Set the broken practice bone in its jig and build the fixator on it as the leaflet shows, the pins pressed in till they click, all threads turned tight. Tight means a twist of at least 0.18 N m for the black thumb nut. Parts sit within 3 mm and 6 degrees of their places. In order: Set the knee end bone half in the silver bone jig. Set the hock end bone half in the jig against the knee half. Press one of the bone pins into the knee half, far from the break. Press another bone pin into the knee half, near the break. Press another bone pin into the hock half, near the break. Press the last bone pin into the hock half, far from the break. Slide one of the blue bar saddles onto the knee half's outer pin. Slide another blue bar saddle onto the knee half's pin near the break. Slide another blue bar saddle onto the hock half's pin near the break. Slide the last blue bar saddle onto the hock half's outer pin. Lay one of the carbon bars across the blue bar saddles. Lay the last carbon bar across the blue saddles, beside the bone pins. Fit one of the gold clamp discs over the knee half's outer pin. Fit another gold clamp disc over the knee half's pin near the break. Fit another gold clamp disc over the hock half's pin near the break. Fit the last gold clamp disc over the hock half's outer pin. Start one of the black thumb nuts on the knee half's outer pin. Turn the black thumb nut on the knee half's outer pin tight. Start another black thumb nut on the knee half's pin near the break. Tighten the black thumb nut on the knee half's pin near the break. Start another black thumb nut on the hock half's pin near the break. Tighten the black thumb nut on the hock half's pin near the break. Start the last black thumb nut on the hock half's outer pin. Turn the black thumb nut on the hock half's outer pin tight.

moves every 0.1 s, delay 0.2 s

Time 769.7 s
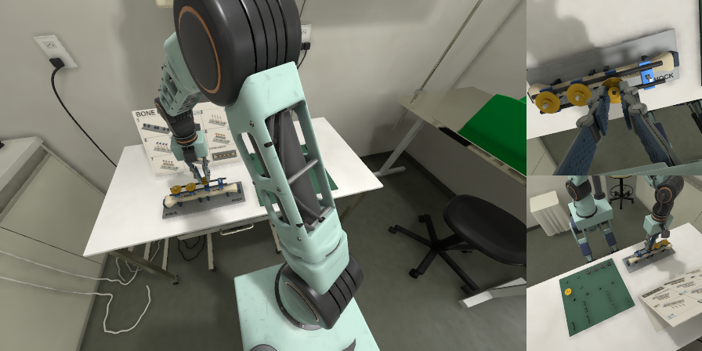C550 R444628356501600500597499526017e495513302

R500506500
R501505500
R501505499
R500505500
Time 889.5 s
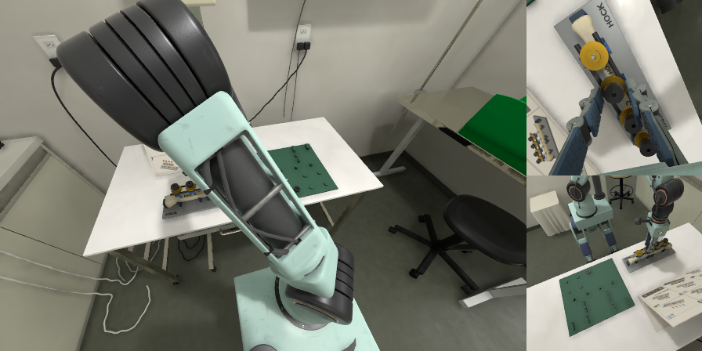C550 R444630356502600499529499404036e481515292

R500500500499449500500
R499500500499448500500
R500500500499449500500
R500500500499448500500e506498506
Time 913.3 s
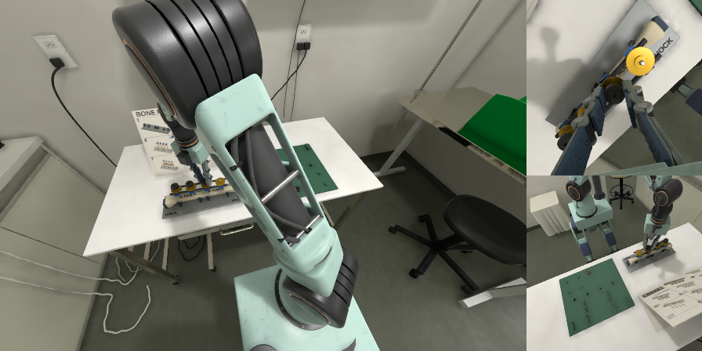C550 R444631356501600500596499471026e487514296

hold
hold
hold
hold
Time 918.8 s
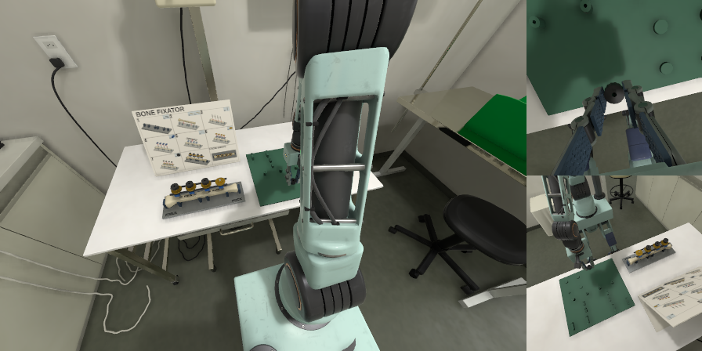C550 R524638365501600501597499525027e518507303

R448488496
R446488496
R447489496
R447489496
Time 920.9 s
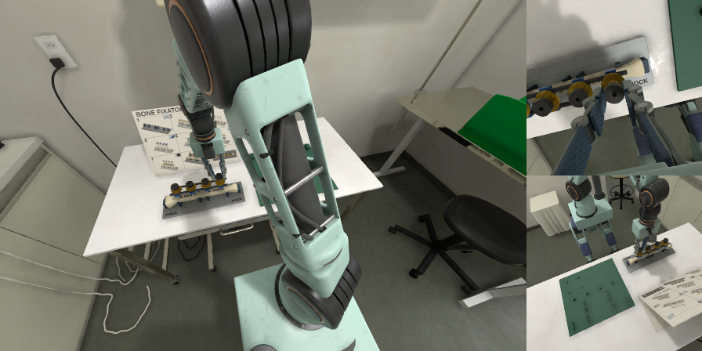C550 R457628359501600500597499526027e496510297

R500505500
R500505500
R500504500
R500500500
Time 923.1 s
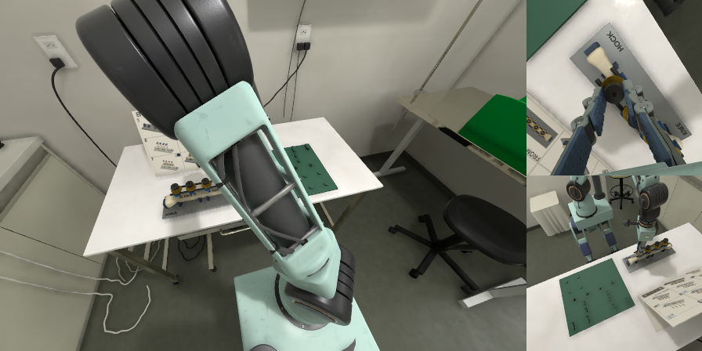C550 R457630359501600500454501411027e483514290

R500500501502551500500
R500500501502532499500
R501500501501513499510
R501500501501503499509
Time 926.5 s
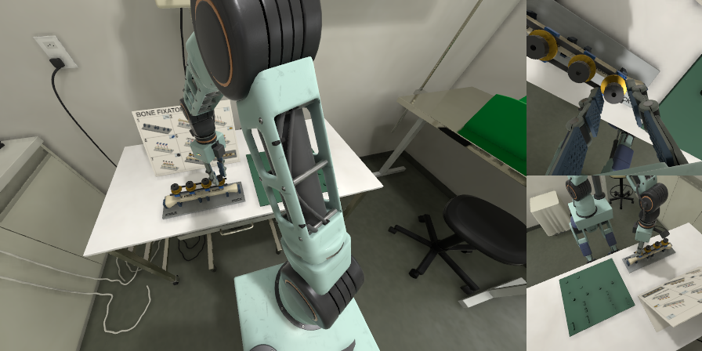C550 R457630360502600499528500596036e501511303

R500500500499448500500
R500500500499448500500
R500500500499448500500
R500500500500448500500e505500503
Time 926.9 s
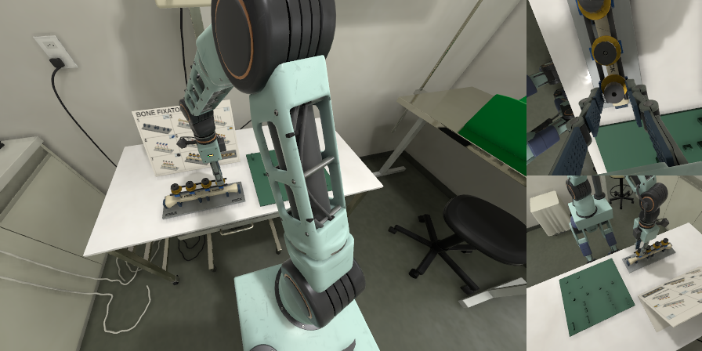C550 R457630360502600499452501588036e504511306

R500500500500449500500
R499500499499448500500
R501501500499449499500
R500500500500449500500
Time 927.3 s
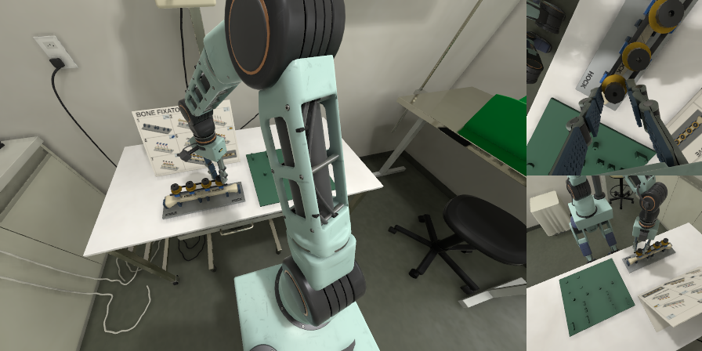C550 R458630360502600500404502528036e507511308

R500500500499452500489
R500500500499470500500
R500500500500489500500
R500500500500498500500
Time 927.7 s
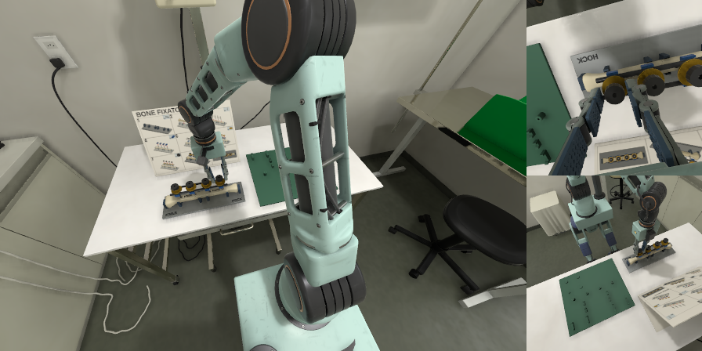C550 R458630360502600501409502458033e511512311

hold
hold
hold
hold
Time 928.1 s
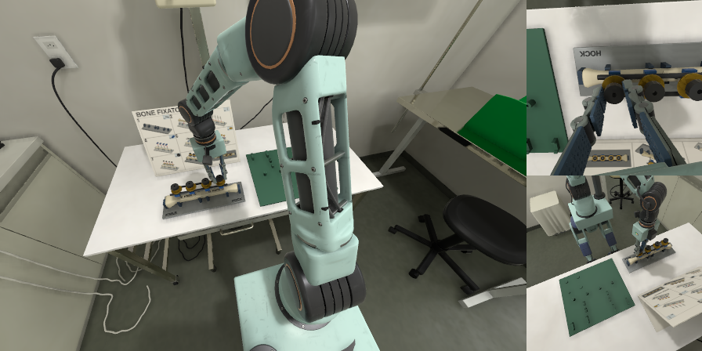C550 R458630360502600501411502454028e511512311

hold
R500500500500521500500
R500500500501543500500
R500500500501552500500
R501500500501552500500
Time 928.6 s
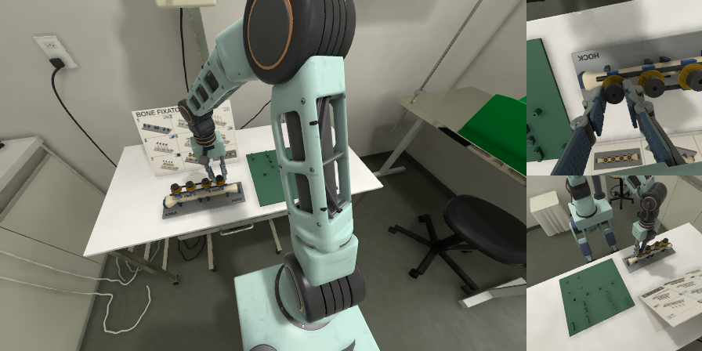C550 R457630360502600500401502483028e509512309

R501500500501552500500
R500500500501552500500
R500500500501552500500
R500500500501552500500
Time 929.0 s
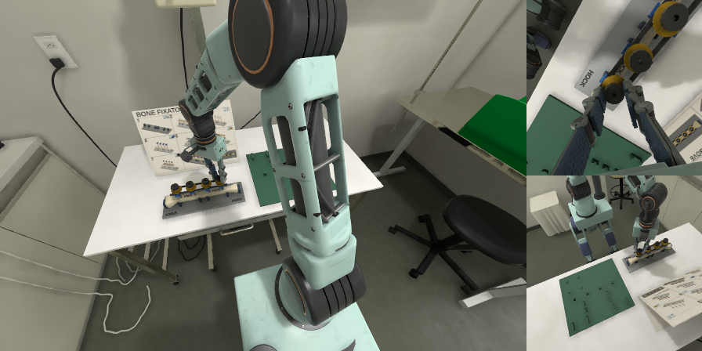C550 R458630360502600500419501558028e506511307

R500500500501552500500
R500500500501551500500
R500500500501552500500
R500500500501552500500
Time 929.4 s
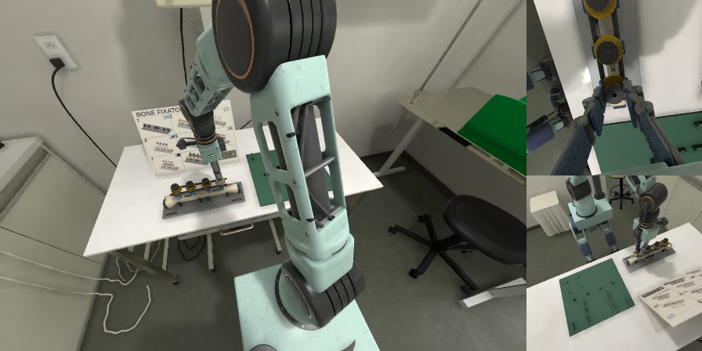C550 R458630360502600500483500598028e502511304

R500500500501552500500
R500500500501552500500e490500492
R500500500501552500500
R500500500501552500500
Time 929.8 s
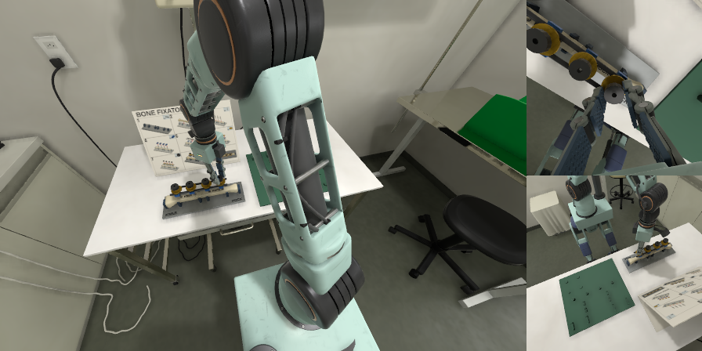C550 R457630359501600499557500582028e499511301

R500500500501552500500
R500500500501552500500
R500500500501552500500
R500500500501551500500
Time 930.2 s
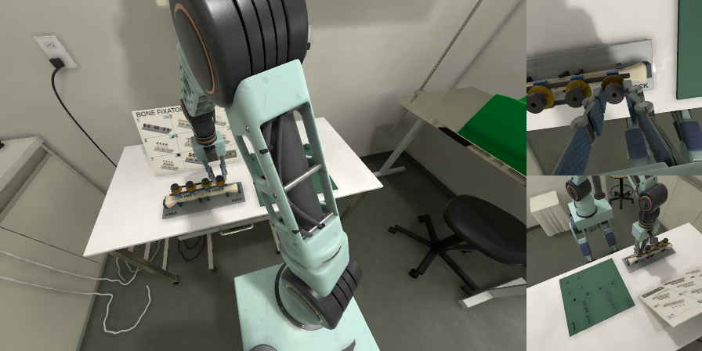C550 R457630359501600500599499517028e495511298

R500500500502552500500
R500500500502552500500
R500500500501552500500
R500500500501551500500
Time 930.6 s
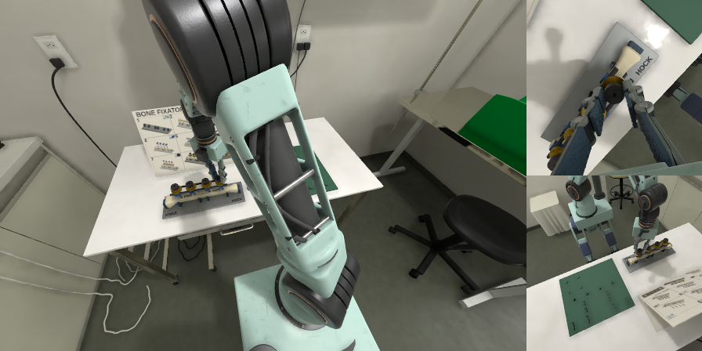C550 R457630359501600501582500442028e492511295

R500500500501552500500e486504491
R500500500501552500500
R500500501501552500500
R500500501501551500500
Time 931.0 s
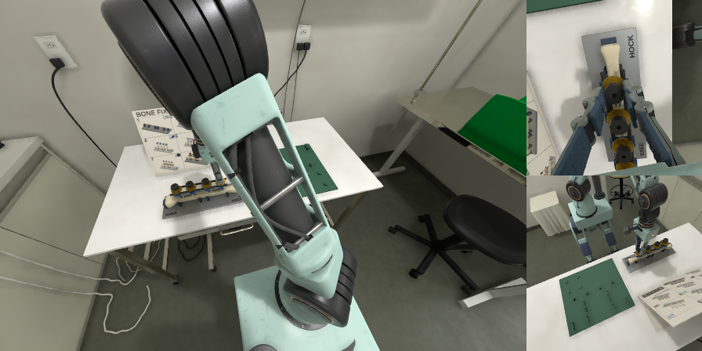C550 R457630359501600501517500402028e486513292

R500500500502552500500
R500500500502551500500
R500500500501552500500
R500500501501549500500
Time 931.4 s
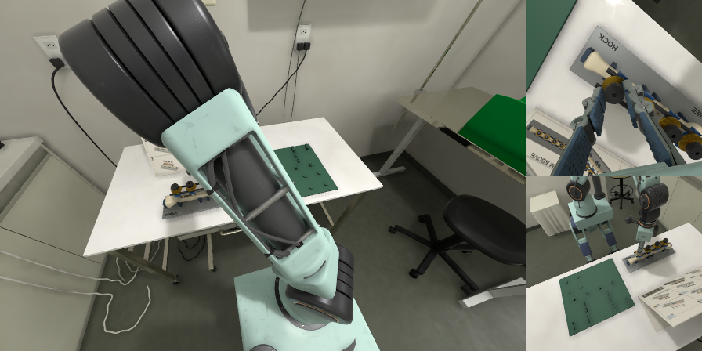C550 R457630359502600501436502423028e481515288

R500500501501531500500
R500500500501511500500
hold
hold
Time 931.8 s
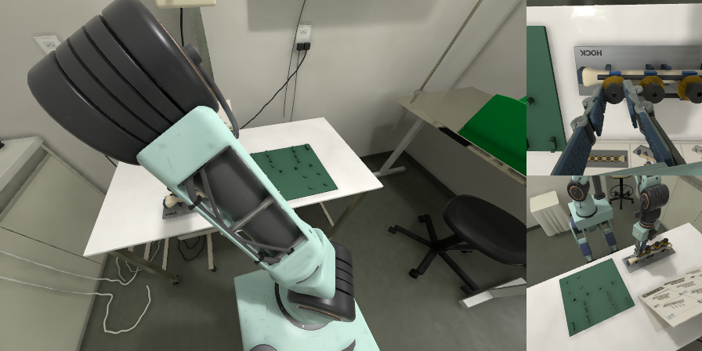C550 R457631360502600500412502452028e477517286

hold
R500500500500500500508
hold
R500500500500501500500
hold
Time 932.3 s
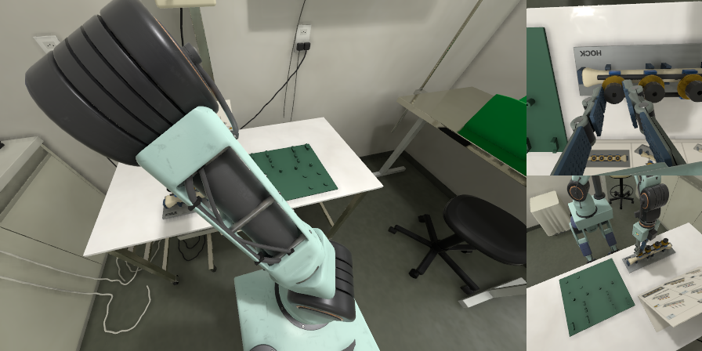C550 R457631360502600500412502453035e477517286

hold
R500500500500478500500
R500500500500457499500
R501500500499449499500
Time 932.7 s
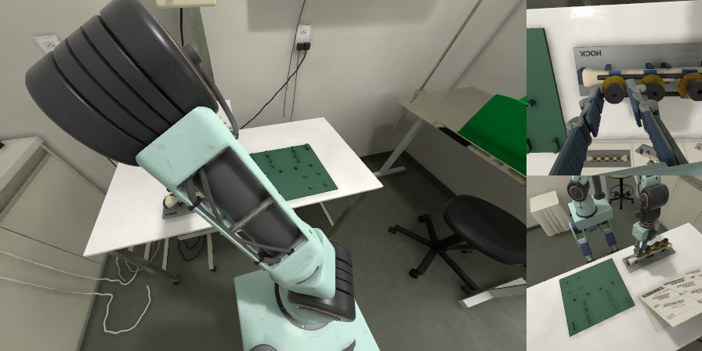C550 R457631360502600501418502443036e478516287

R500500500499448500500
R500499501499448500500
R500500500499448500500
R499500500499448500500
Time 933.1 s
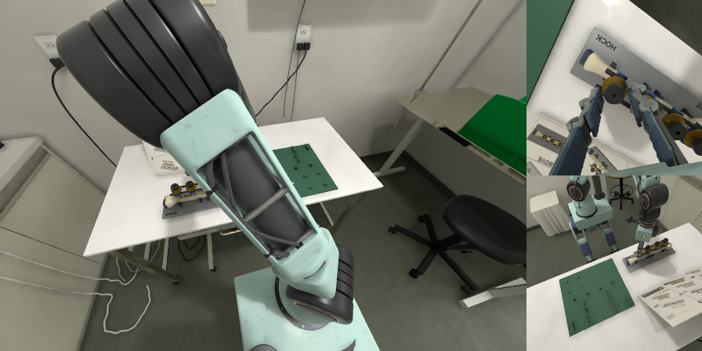C550 R457631360501600501472502404036e484513290

R500500500499449499500
R500500500499448499500
R500500499498448500500
R500500500498448500500e508499506
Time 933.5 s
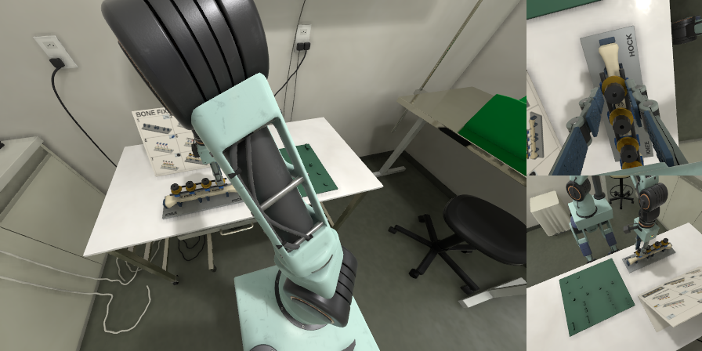C550 R457630360501600501548501412036e489512294

R500500500499448500500
R500500499499448500500
R501500500499448500500
R500500500499449500500
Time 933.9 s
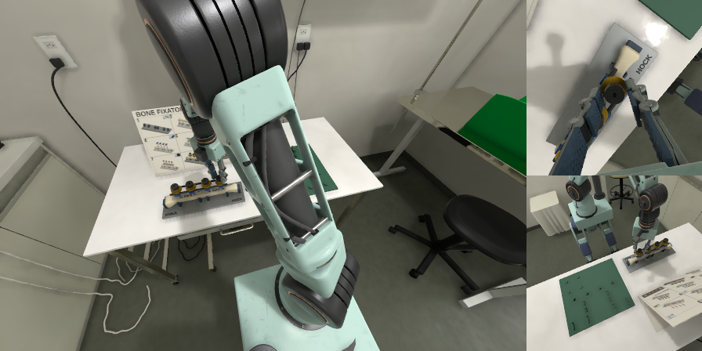C550 R457630359501600500596499473036e494511297

R500500500499448499500
R500500500499449499500
R500500500499448500500
R500500500499448500500
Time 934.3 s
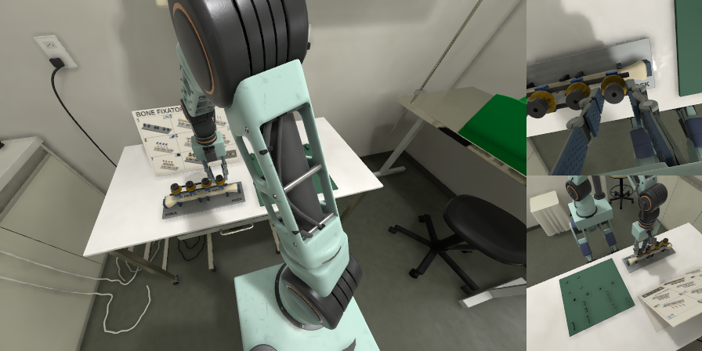C550 R457630360501600500588499548036e497511300

R500500500499448500500
R500500500499448500500
R500500500499448500500
R500500500499449500500
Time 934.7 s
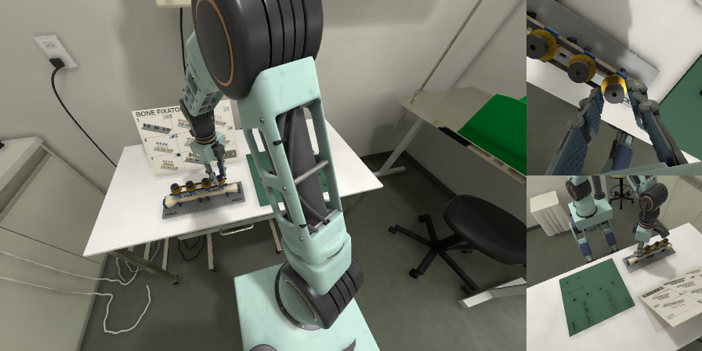C550 R457630360501600499528500596036e501511303

R500501500499448500500
R500501500500449500500e505500504
R500500500500449500500
R500499500499447499500
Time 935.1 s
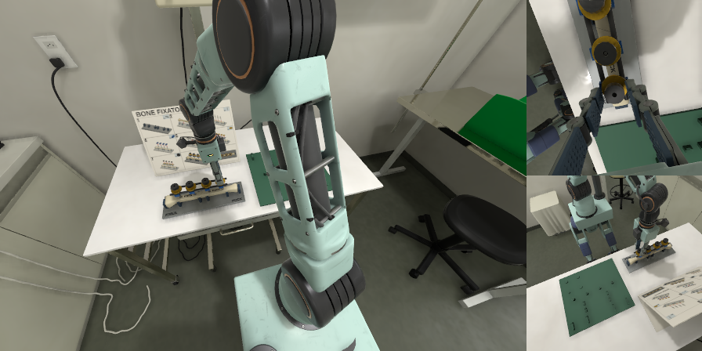C550 R457630360502600499453501588036e504511305

R501500500499448499500
R500500500499449500500
R500500500499449500500
R500500500499448500500
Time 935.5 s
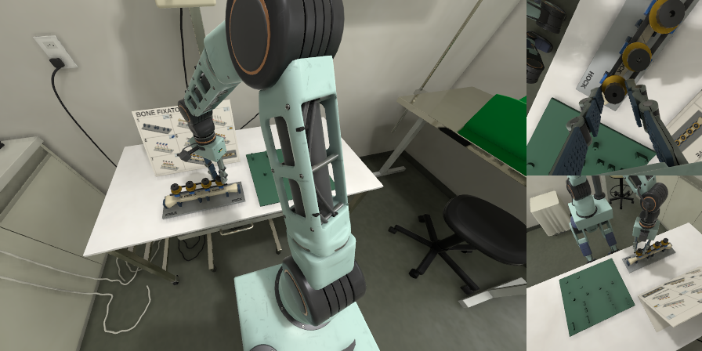C550 R458630360503600500404502528036e508512308

R500500500499451500489
R500500500500470500500
R500500500500489500500
hold
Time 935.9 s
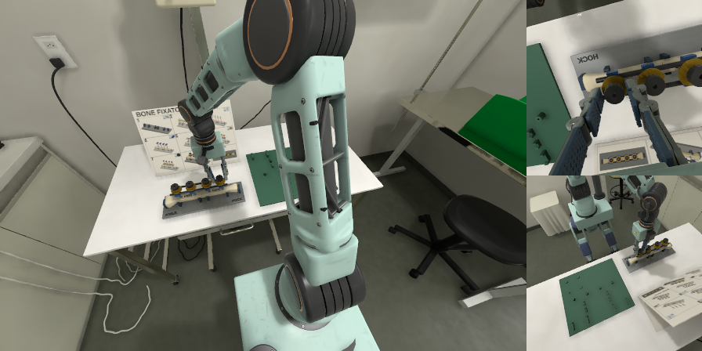C550 R458630360502600501409502458031e511512311

hold
R500500500500500500500
hold
hold
R500500500500522501500
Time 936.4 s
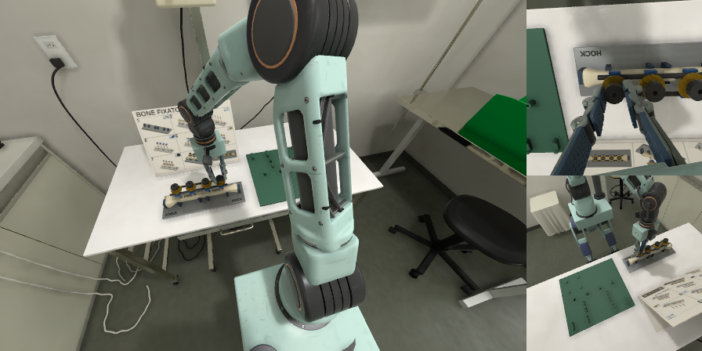C550 R458630360502600501411502454028e511512311

R500500500501543501500
R500500499501552500500
R500500499501552500500
R500500500501551500500
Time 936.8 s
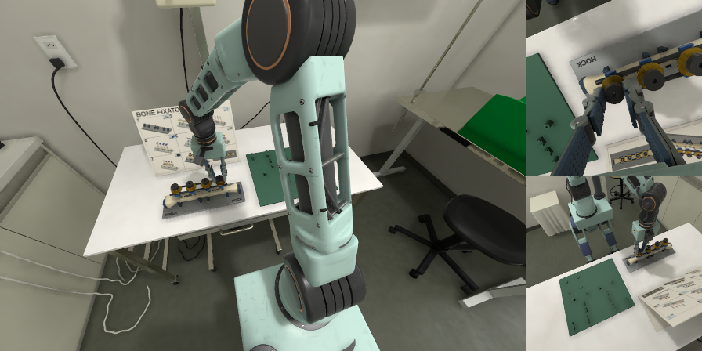C550 R458630360502600501400502504028e509512309

R500500500500552500500e488499492
R500500500500552500500
R500500500501552500500
R500500500501552500500
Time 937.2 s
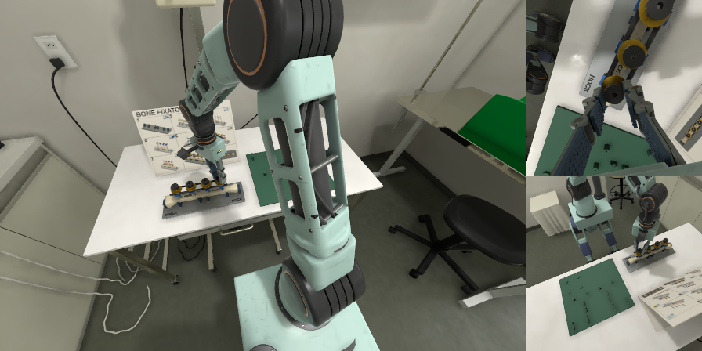C550 R458630359502600499438502579027e504511306

R500500500501552500500
R500500500501552500500
R500500500501549500500
R500500500501537500500
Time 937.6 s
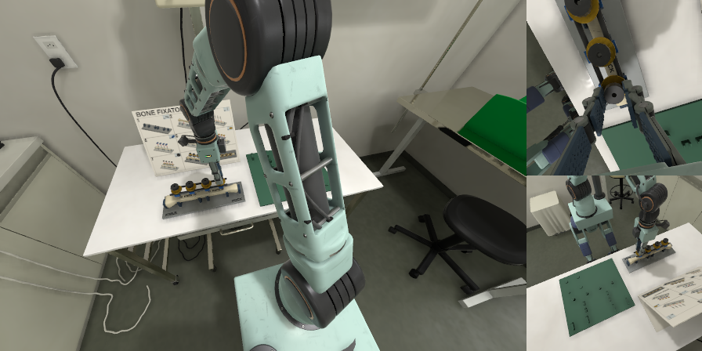C550 R458630359501600499503501600028e501511303

R500500501501525500500
R500500501500518500500
R500501500500517500500
R500500500501517500500
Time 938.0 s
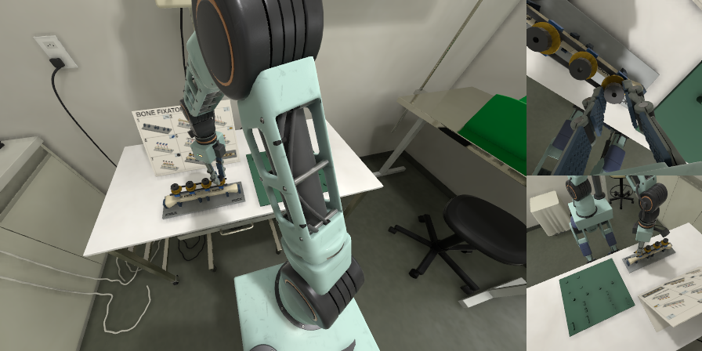C550 R457630360501600499545500589027e499511302

R500500500501520500500
R500501500501531500500
R500501500501544500500
R500501500501551500500
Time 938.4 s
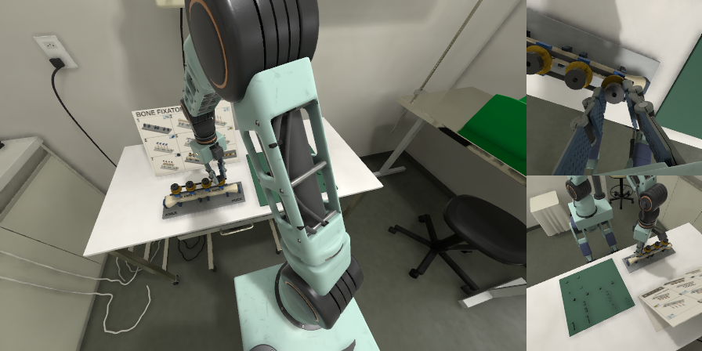C550 R457630360501600500573500568028e498511300

R500501500501549500500
R500500500500537500500
R500500500500524500500
R500500500501518500500
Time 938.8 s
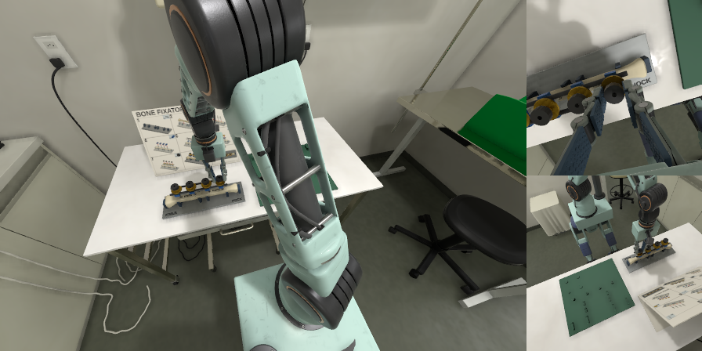C550 R457630359501600500600499507027e495511298

R500500500501517500500
R500500500500517500500
R500500500500520500500
R500500500501532500500
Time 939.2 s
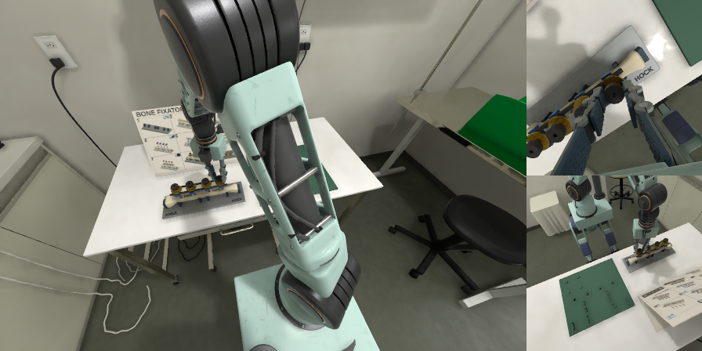C550 R457630359501600500598499480027e494511297

R500500500501545500500
R500500500501550500500
R500500500501549500500e487503491
R500500500501537500500
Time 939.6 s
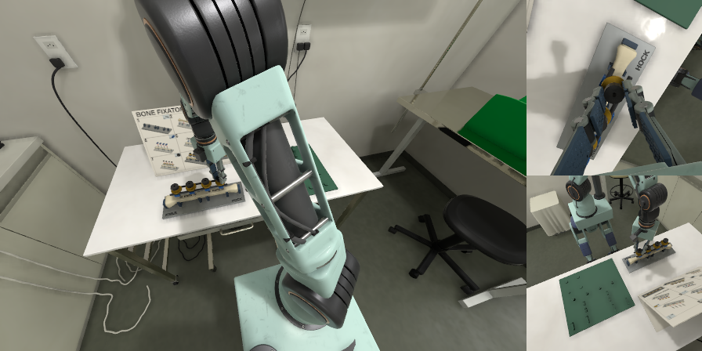C550 R457631359501600501569500428027e491512295

R500500501501524500500
R500500501500518500500
R500500501500517500500
R500500500501517500500
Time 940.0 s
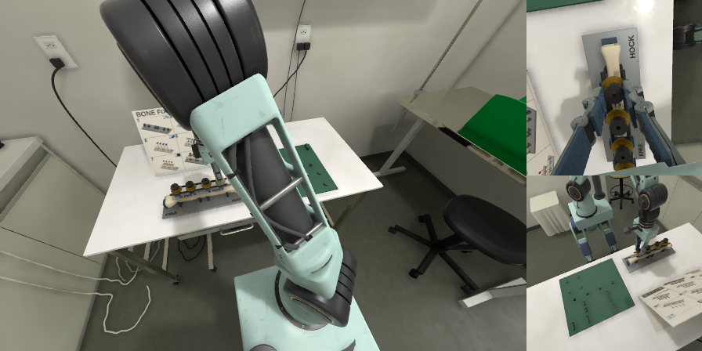C550 R457631359501600500532500405027e487513293

R500500500501519500500
R500500500501532500500
R500500500501545500500
R500500500501550500500
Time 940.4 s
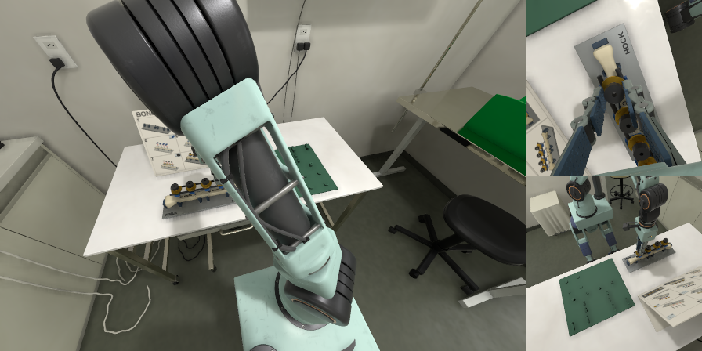C550 R457631359501600501497501400027e485513291

R500500500502552500500
R500500500502552500500
R500500500501548500500
R500500501501530500500
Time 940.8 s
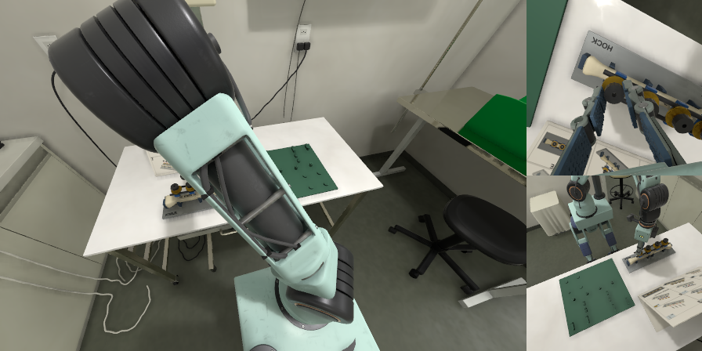C550 R457631359502600500422502437027e479516288

R500500501501512500509
hold
R501500500500501500500
hold
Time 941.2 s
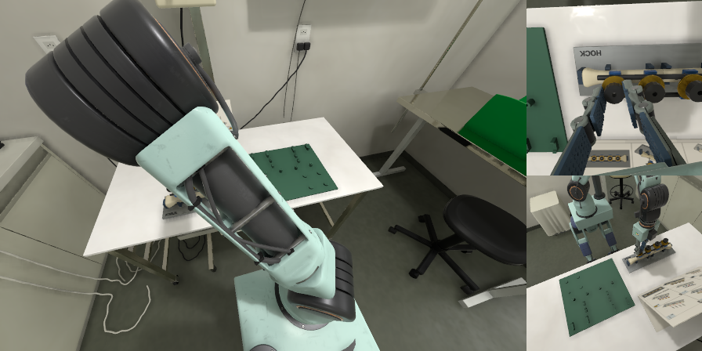C550 R457631360502600501412502453034e477517286

hold
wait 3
R499500500500478500500
R499500500499456499500
R501500500499449499500
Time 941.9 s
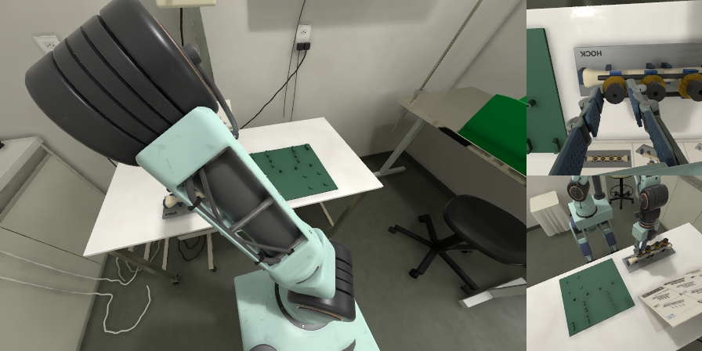C550 R457631360502600501413502450037e478516287

R500500500499449500500
R500500500499448500500
R500500500499448500500
R500500500499448500500
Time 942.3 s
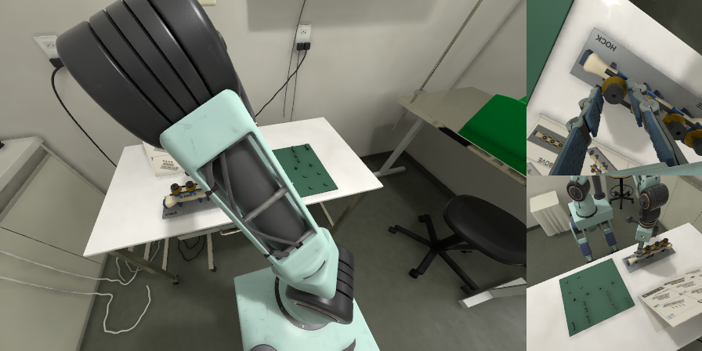C550 R457631360502600501472501404037e484513291

R500500500499448500500
R500500500499448500500
R500500500499448500500
R500500500499448499500
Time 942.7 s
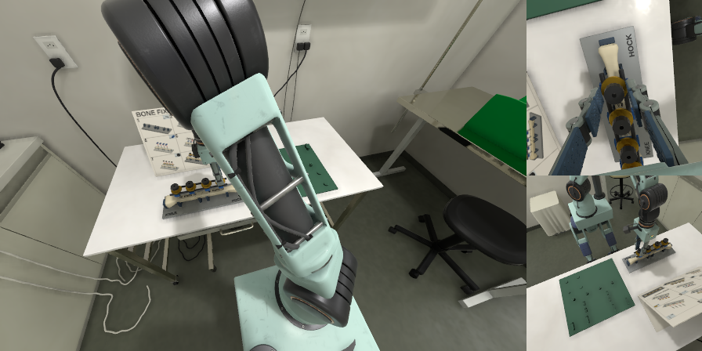C550 R457631360501600501548501413037e490512294

R500500500499448499500e506499506
R500500500499449500500
R500500500499448500500
R500500500499448500500
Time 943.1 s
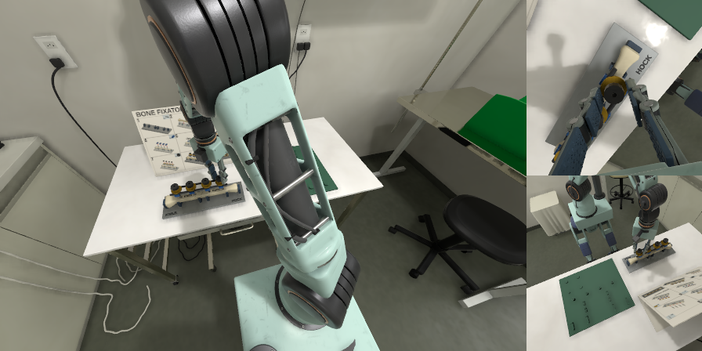C550 R457631360501600501596499472037e493511297

R500500500499448499500
R500500500499448499500
R500500500499449500500
R500500500499448500500
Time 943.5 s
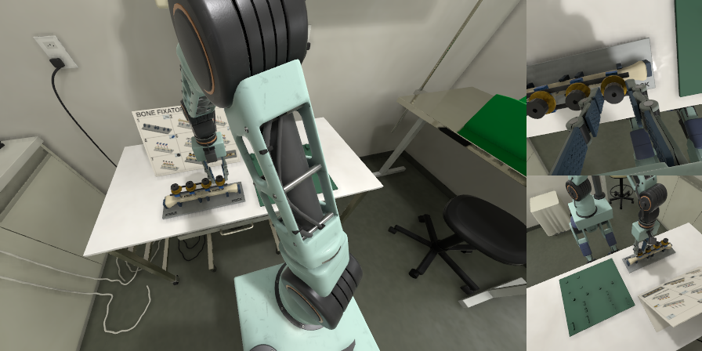C550 R457631360501600500588499548037e497511300

R500500500499448500500
R500500500499448499500
R501500500499448499500
R500500500499448500500e505501504
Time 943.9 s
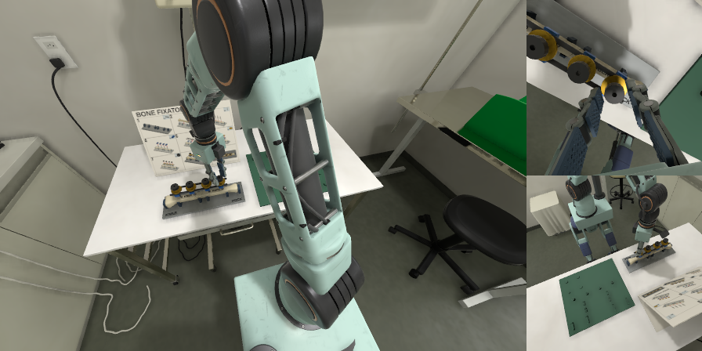C550 R457631360501600500528500596037e501511303

R500500500499448500500
R500500499499447500500
R500500500499448500500
R500501500499448500500
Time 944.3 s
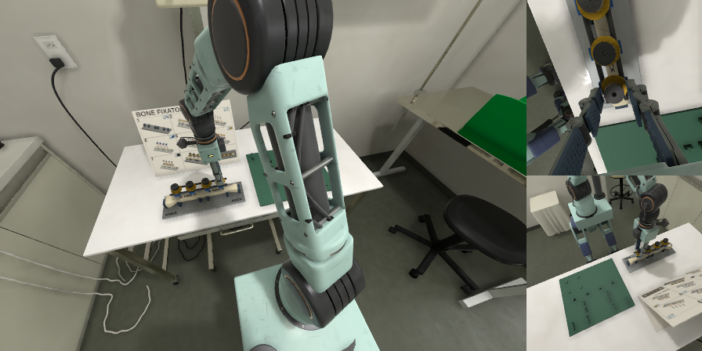C550 R457630360502600500452501588037e504511305

R500500500499448500500
R500500500500449500500
R500500500500449500500
R500500500499449499500
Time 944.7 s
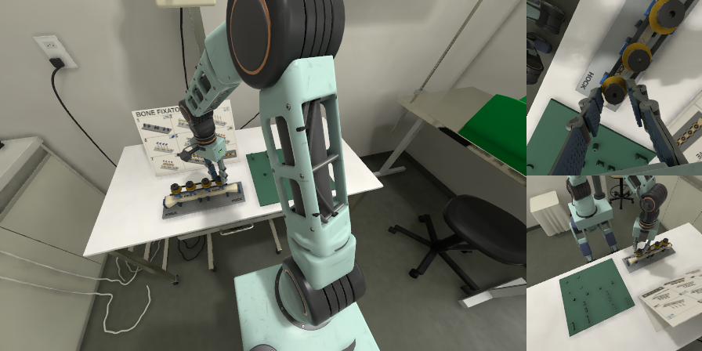C550 R458631360502600500404502528037e508511308

R500500500499451499489
R500500500500469500500
R500500500500488501500
R500500500
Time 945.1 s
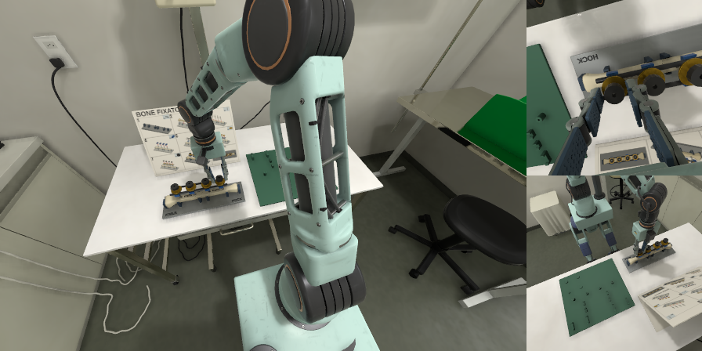C550 R458631360502600501409503458031e511512311

R500500500500500500500
hold
hold
R500500500500522500500
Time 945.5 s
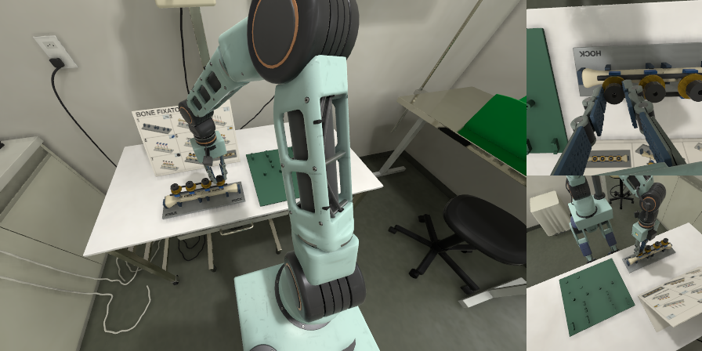C550 R458631360502600501411502454027e511512311

R500500500500544500500
R500500500501552500500
R500500500501551500500
R500500500501552500500
